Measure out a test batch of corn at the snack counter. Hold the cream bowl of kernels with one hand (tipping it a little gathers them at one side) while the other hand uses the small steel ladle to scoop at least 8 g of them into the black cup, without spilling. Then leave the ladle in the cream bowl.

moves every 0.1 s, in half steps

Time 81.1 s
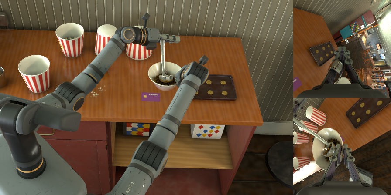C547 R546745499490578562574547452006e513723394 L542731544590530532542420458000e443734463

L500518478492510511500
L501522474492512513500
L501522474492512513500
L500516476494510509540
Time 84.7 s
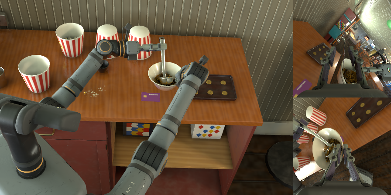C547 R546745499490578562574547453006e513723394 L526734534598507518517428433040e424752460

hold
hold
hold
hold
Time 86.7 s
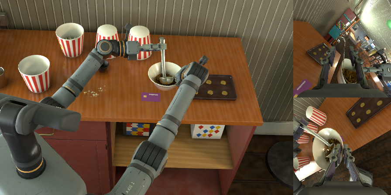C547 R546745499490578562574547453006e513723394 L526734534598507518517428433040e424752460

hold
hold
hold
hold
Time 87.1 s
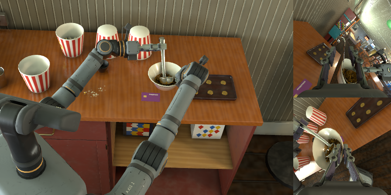C547 R546745499490578562574547453006e513723394 L526734534598507518517428433040e424752460

hold
hold
hold
hold
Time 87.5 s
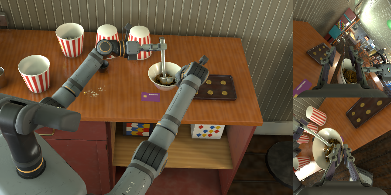C547 R546745499490578562574547453006e513723394 L526734534598507518517428433040e424752460

hold
hold
hold
hold
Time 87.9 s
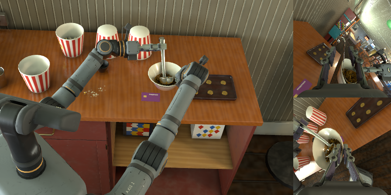C547 R546745499490578562574547453006e513723394 L526734534598507518517428433040e424752460

hold
hold
hold
hold
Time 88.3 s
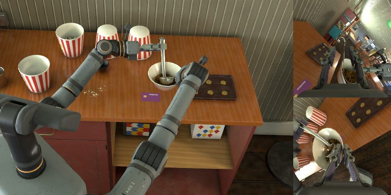C547 R546745499490578562574547453006e513723394 L526734534598507518517428433040e424752460

hold
hold
hold
L500498488504494513500
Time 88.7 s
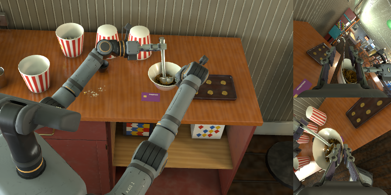C547 R546745499490578562574547453006e513723394 L526734534598507518517428433040e424752460

L501498482506488521460
L501496482507488519500
hold
hold
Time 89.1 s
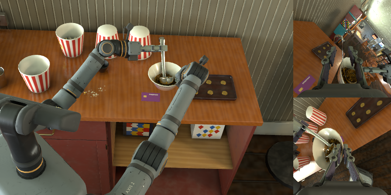C547 R546745499490577562574547453006e513723394 L527734532596516524529432432034e425754458

hold
hold
hold
hold
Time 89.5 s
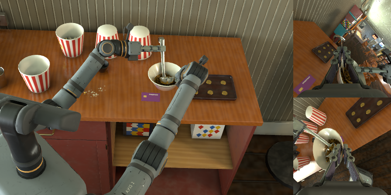C547 R546745499491578562574547452006e513723394 L527734533596516524529432432003e425754458

L499494494
L497486491504502499500
L497472485509504496500
L498452479521504496500
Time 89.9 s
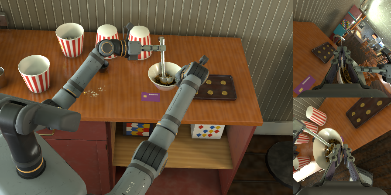C547 R546745499490577563574548453006e513723394 L526732532596515524527434430002e424754458

L501438474533506496500
L504426468545506498500
L504424464549508499500
L505422462549508499500
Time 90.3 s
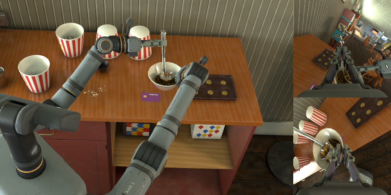C547 R546745499490577563574548453006e513723393 L527721527597508523524452415002e425754458

L503426462549508501500
L503432460549508501500
L504438458549508501500
L506448456545510500500
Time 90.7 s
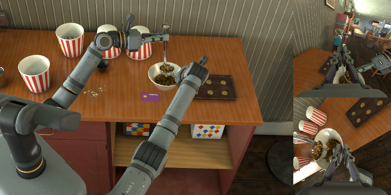C547 R546745499490577563574548453006e513723393 L528709521598502520520480404002e426753459

L506454458542510502500
L505466462536508502500
L504474468530504503500
L502486478518502501500
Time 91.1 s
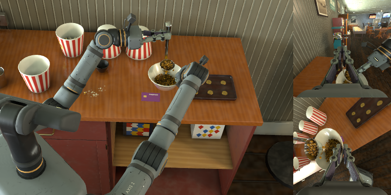C547 R546745499490577563574548453006e513723393 L529703515599499515515504401002e428752459

L501492486
L499496494502500500500
hold
L499496496
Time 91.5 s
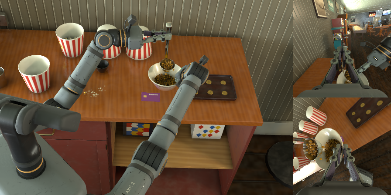C547 R546745499490577563574548453006e513723394 L529702514599499515515508401002e428752458

hold
hold
hold
hold
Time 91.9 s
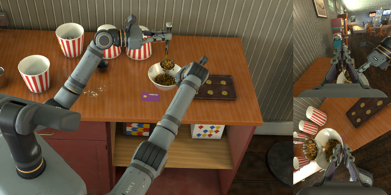C547 R546745499490577563574548453006e513723393 L529702514599499515515508401002e428752458

hold
hold
hold
hold
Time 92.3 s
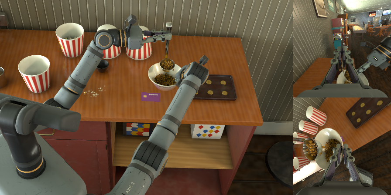C547 R546745499490577563574548453006e513723393 L529702514599499515515508401002e428752458

hold
hold
hold
hold
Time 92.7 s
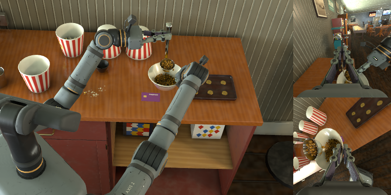C547 R546745499490577563574548453006e513723393 L529702514599499515515508401002e428752458

hold
hold
hold
hold
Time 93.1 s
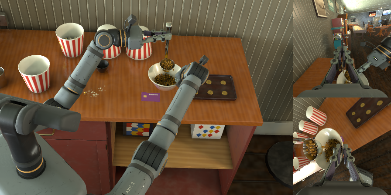C547 R546745499490577563574548453006e513723393 L529702514599499515515508401002e428752458

hold
hold
hold
hold
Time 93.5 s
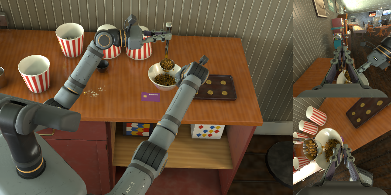C547 R546745499490577563574548453006e513723393 L529702514599499515515508401002e428752458

hold
hold
hold
hold
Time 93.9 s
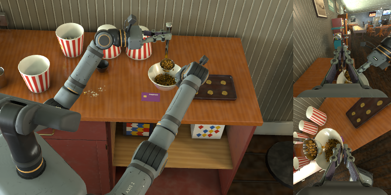C547 R546745499490577563574548453006e513723393 L529702514599499515515508401002e428752458

hold
hold
hold
hold
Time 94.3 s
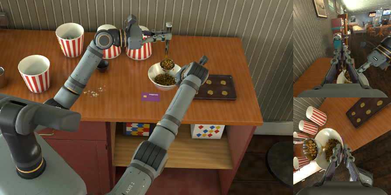C547 R546745499490577563574548453006e513723393 L529702514599499515515508401002e428752458

hold
hold
hold
hold
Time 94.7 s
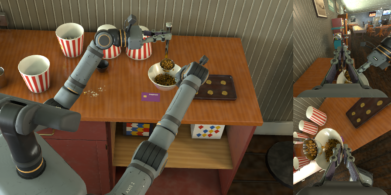C547 R546745499490577563574548453006e513723393 L529702514599499515515508401002e428752458

hold
hold
hold
hold
